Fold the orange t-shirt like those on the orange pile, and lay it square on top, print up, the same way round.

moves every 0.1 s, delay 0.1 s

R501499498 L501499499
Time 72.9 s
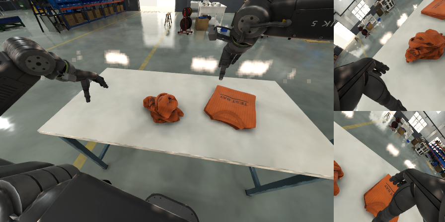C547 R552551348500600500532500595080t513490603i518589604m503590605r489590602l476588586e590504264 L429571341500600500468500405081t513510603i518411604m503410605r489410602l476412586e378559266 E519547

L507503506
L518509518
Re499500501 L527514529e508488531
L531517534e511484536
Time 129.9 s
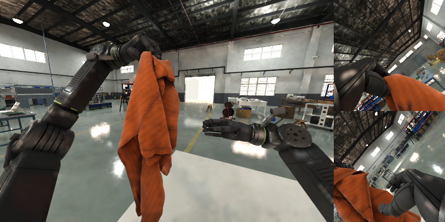C510 R533527332405495468468501595036t512515604i518564605m504563605r490565602l477566592e593581267 L493478330577557473446582519000t514468605i519456606m504458606r490462603l476460592e424532313 E528510

hold
hold
hold
hold
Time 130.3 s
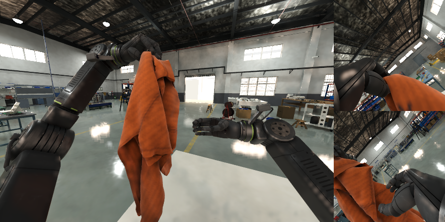C510 R527527331408500462462500592036t512515604i518564605m504563605r490565602l477566592e590577270 L493478330577557473446582519000t514468605i519456606m504458606r490462603l476460592e424532313 E528510

hold
hold
hold
hold
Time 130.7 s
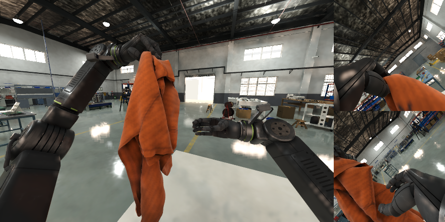C510 R527527331407500462462500593036t512515604i518564605m504563605r490565602l477566592e590577270 L493478330577557473446582519000t514468605i519456606m504458606r490462603l476460592e424532313 E528510

hold
hold
R501500498
hold
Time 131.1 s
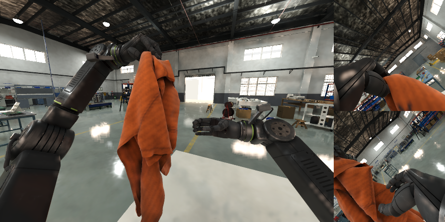C510 R527527331407500462462500593036t512515604i518564605m504563605r490565602l477566592e590577270 L493478330577557473446582519000t514468605i519456606m504458606r490462603l476460592e424532313 E528510

hold
R501499498
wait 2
R490499493
R480499489
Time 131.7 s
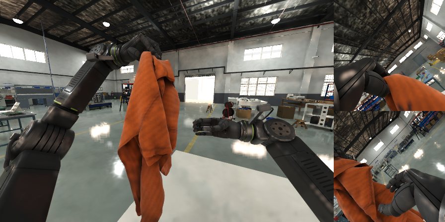C510 R527527331407500462462500593036t512515604i518564605m504563605r490565602l477566592e590577270 L493478330577557473446582519000t514468605i519456606m504458606r490462603l476460592e424532313 E528510

R473498486
R471498486
R471499486
R471499486
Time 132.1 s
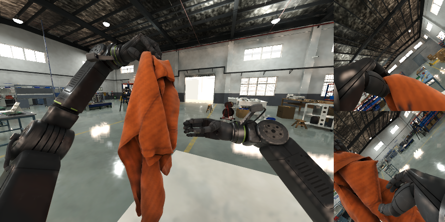C510 R517527327407500462462500593036t512515604i518564605m504563605r490565602l477566592e589578270 L493478330577557473446582519000t514468605i519456606m504458606r490462603l476460592e424532313 E528510

R472499485501500500500
R473499486
R482499489
R491499494
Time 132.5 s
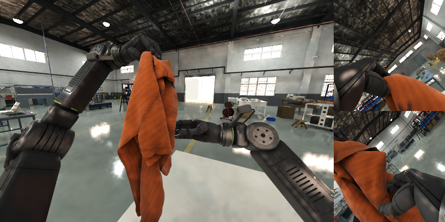C510 R507527322407500462462500593036t512515604i518564605m504563605r490565602l477566592e587579271 L493478330577557473446582519000t514468605i519456606m504458606r490462603l476460592e424532313 E528510

hold
hold
R501499498
hold
hold
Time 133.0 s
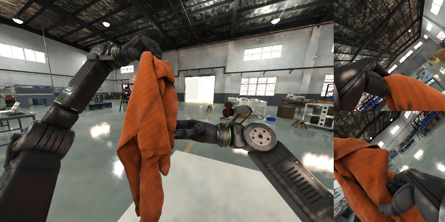C510 R506527322407500462462500593036t512515604i518564605m504563605r490565602l477566592e587579271 L493478330577557473446582519000t514468605i519456606m504458606r490462603l476460592e424532313 E528510

hold
hold
hold
hold
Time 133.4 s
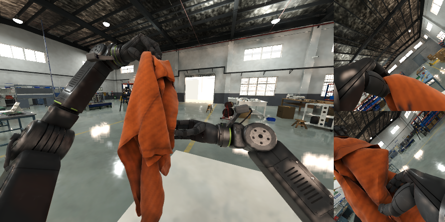C510 R506527322407500462462500593036t512515604i518564605m504563605r490565602l477566592e587579271 L493478330577557473446582519000t514468605i519456606m504458606r490462603l476460592e424532313 E528510

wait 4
R497501502
R493502504
R489502502
R487501497
hold
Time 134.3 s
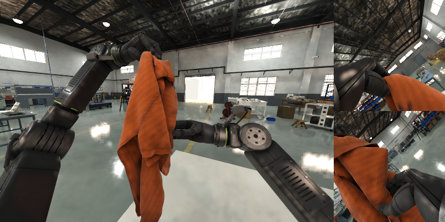C510 R504527323408500462462500592036t512515604i518564605m504563605r490565602l477566592e585579272 L493478330577557473446582519000t514468605i519456606m504458606r490462603l476460592e424532313 E528510

R496499496
hold
hold
hold
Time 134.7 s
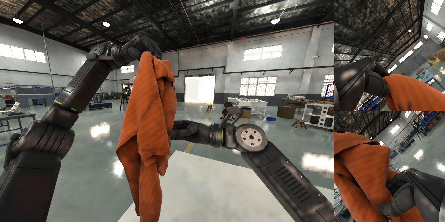C510 R502527323407500462462500593036t512515604i518564605m504563605r490565602l477566592e585579273 L493478330577557473446582519000t514468605i519456606m504458606r490462603l476460592e424532313 E528510

hold
hold
hold
hold
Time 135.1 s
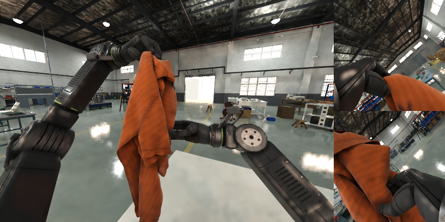C510 R502527323407500462462500593036t512515604i518564605m504563605r490565602l477566592e585579272 L493478330577557473446582519000t514468605i519456606m504458606r490462603l476460592e424532313 E528510

hold
hold
hold
hold
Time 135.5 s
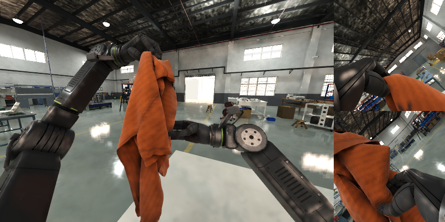C510 R502527323407500462462500593036t512515604i518564605m504563605r490565602l477566592e585579273 L493478330577557473446582519000t514468605i519456606m504458606r490462603l476460592e424532313 E528510

hold
hold
Rt500505500i500495500m500496500r500495500l500495500
hold
Rt500505500m500496500r500495500l500495500
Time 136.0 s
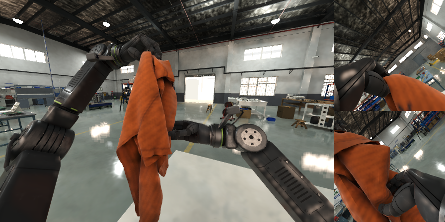C510 R502527323407500462462500593034t512516604i517563605m504563605r490563602l477565592e585579273 L493478330577557473446582519000t514468605i519456606m504458606r490462603l476460592e424532313 E528510

Rt500504500i500495500m500496500r500495500l500495500
Rt500504500m500496500r500495500l500495500
Rt500504500i500495500m500496500r500495500l500495500
Rt500504500i500495500m500496500r500495500l500495500
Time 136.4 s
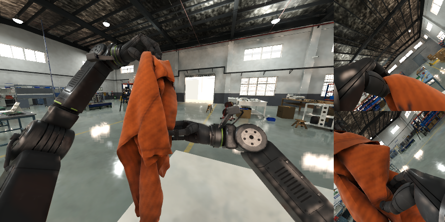C510 R502527323407500462462500593023t513521604i517556605m504557605r490557602l477558592e585579273 L493478330577557473446582519000t514468605i519456606m504458606r490462603l476460592e424532313 E528510

Rt500504500i500495500m500496500r500495500l500495500
Rt500504500i500495500m500496500r500495500l500495500
Rt500504500i500495500m500496500r500495500l500495500
Rt500505500i500495500m500496500r500495500l500495500
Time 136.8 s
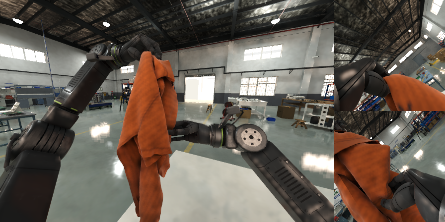C510 R502527323407500462462500593013t513526605i517551605m504552605r490550602l476552592e585579273 L493478330577557473446582519000t514468605i519456606m504458606r490462603l476460592e424532313 E528510

Rt500505500i500495500m500495500r500495500l500495500
Rt500505500i500494500m500495500r500495500l501495500
Rt500505500i500494499m500495500r500495500l501495500
Rt500506500i500493498m500495500r500495500l500495500
